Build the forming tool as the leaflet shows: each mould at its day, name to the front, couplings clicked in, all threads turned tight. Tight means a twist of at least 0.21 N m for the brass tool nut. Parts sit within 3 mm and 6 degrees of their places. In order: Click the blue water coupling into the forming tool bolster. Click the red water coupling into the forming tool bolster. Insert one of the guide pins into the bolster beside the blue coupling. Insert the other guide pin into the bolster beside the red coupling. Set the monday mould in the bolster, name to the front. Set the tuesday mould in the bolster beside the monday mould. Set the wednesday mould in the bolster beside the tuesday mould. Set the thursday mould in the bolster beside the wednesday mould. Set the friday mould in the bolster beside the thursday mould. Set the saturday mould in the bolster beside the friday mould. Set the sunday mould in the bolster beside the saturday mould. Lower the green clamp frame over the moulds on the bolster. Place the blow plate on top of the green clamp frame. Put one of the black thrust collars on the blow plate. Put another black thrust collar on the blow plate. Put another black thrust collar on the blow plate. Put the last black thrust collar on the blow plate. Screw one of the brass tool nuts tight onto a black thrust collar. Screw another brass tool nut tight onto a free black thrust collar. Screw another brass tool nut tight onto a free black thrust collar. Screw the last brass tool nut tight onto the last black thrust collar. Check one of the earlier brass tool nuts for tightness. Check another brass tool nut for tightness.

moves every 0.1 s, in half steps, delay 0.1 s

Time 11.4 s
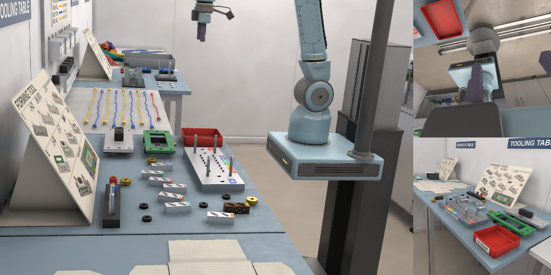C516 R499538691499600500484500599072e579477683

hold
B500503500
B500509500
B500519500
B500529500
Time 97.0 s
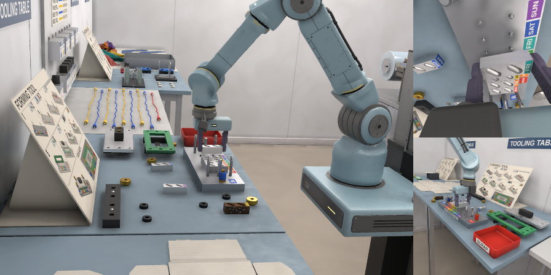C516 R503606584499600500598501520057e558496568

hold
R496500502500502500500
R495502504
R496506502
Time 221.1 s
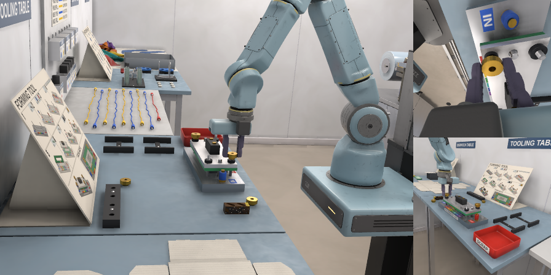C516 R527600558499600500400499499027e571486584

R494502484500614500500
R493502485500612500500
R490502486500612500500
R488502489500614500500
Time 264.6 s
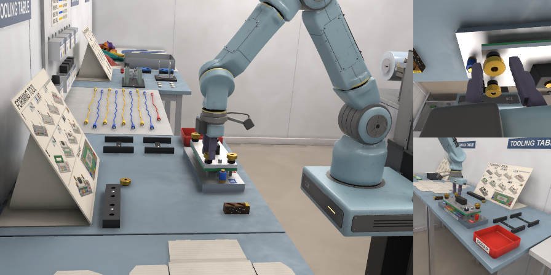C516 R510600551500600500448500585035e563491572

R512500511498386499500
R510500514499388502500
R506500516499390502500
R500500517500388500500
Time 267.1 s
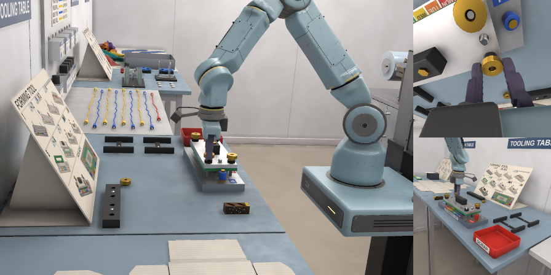C516 R508600558500600500501500400027e555496599

R511500495500606500500
R512500494500612500500
R510500490500612500500
R508500488500614500500
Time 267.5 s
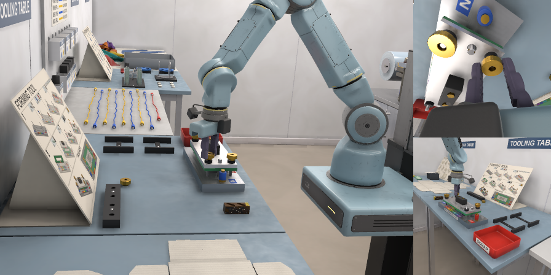C516 R510600557499600499423499437026e559493590

R505500486500612500500
R503500485501612498500
R499500484501610498500
R496500485501612498500
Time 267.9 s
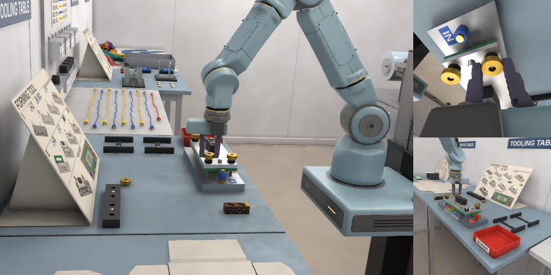C516 R511600554499600500401499516026e562491581

R493500485500612500500
R490500486500614500500
R488500489500612500500
R487500491500612500500
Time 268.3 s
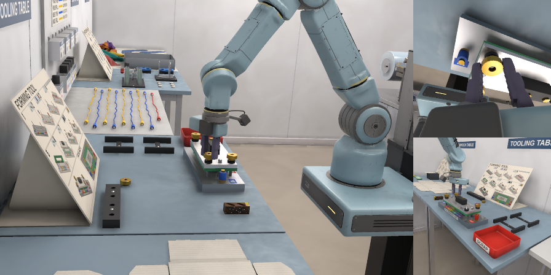C516 R510600552500600500446500584026e563491573

R485500494500612500500
R485500497500610500500
R486500500500612500500
R486500503500612500500
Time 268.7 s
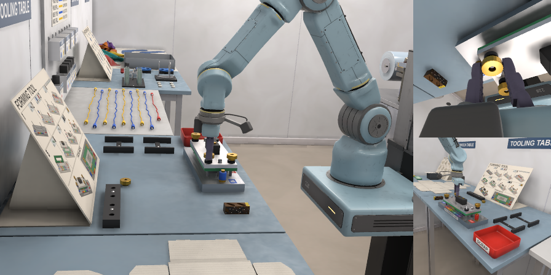C516 R507600551499600499527501596026e564492566

R487500505500614500500
R487500508500612500500
R490500510500614500500
R492500512500614500500
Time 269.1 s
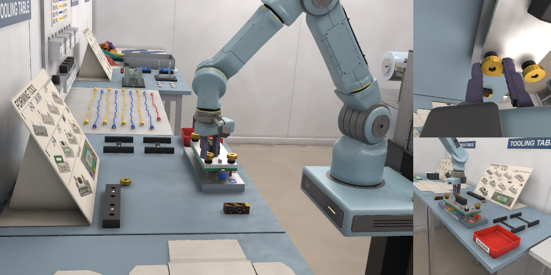C516 R505600553499600499590501543026e565494558

R496500512500612500500
R498500513501614498500
R504500512501614498500
R505500511500612500500
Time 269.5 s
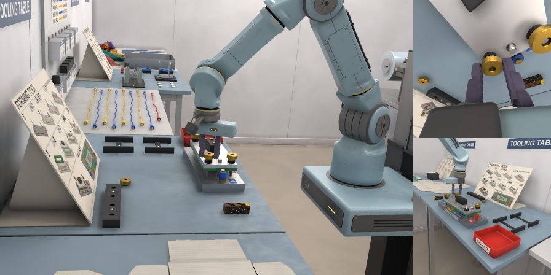C516 R505600555499600500596501471026e566496553

R508500510500612500500
R510500507500612500500
R511500505500612500500
R513500502500612500500
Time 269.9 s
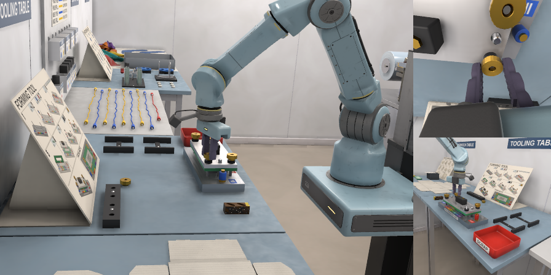C516 R507600558499600500532500405026e569499541

R513500499500614500500
R514500497500608500500
R509500497500572500500
R505500496500530500500
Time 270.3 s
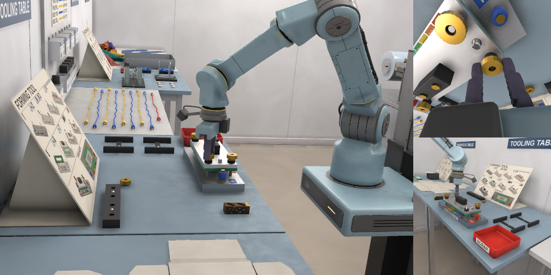C516 R509601558499600500460499408026e572505531

hold
hold
R500500500500500500500
hold
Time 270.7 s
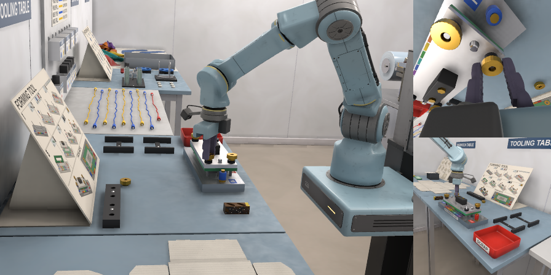C516 R509601558499600500457499410026e572505530

hold
hold
R500500500500498500510
R500500500500500500509
R501500498500500500500
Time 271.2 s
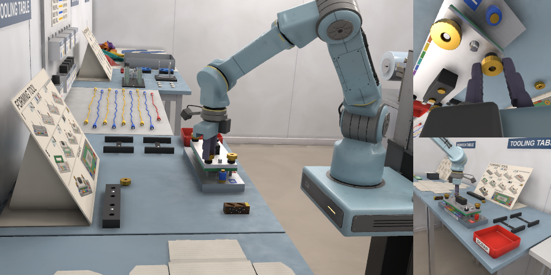C516 R509601558499600500457499410033e572505530

hold
hold
R496500502498470499500
R491500506498426499500
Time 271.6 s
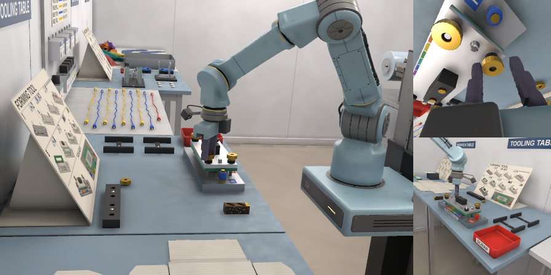C516 R509601558499600500459500409036e571504531

R487500508500398500500
R485500504500388500500
R485500497500390500500
R484500491500388500500
